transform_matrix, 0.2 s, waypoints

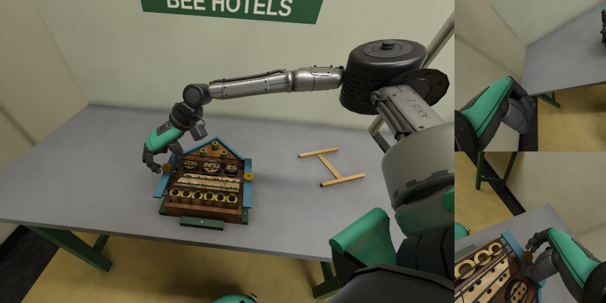R 488 -68 115, 0 0 -100, 21 98 0, 34, tips 15 22 124, 24 72 126, 6 71 125, -10 40 66, -22 39 59. L 409 336 273, 0 0 -100, -99 16 0, 0, tips 22 -44 80, 17 -48 125, 6 -43 74, -10 -41 66, -22 -39 60. Base. Head -28 39. Camera 118 -41 507, 62 -37 -70, -47 -88 5
right matrix: -0.978 0.210 0.001 0.488 0.210 0.978 0.000 -0.068 -0.001 0.000 -1.000 0.115; gripper: 0.034; thumb: 0.015 0.022 0.124; index: 0.024 0.072 0.126; middle: 0.006 0.071 0.125; ring: -0.010 0.040 0.066; little: -0.022 0.039 0.059
left matrix: -0.165 -0.986 -0.001 0.409 -0.986 0.165 0.005 0.336 -0.005 0.002 -1.000 0.273; gripper: 0.000; thumb: 0.022 -0.044 0.080; index: 0.017 -0.048 0.125; middle: 0.006 -0.043 0.074; ring: -0.010 -0.041 0.066; little: -0.022 -0.039 0.060
base: 0.000 0.000 0.000
head: -0.494 0.684

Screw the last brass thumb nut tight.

right matrix: -0.972 -0.234 0.003 0.487 -0.234 0.972 -0.001 -0.066 -0.002 -0.002 -1.000 0.114; thumb: 0.016 0.022 0.124; index: 0.024 0.071 0.125; ring: -0.010 0.041 0.065; little: -0.021 0.039 0.059
left matrix: -0.165 -0.986 0.003 0.409 -0.986 0.165 0.004 0.337 -0.005 -0.003 -1.000 0.272; thumb: 0.022 -0.045 0.080; middle: 0.006 -0.044 0.075; ring: -0.010 -0.041 0.067
head: -0.493 0.683
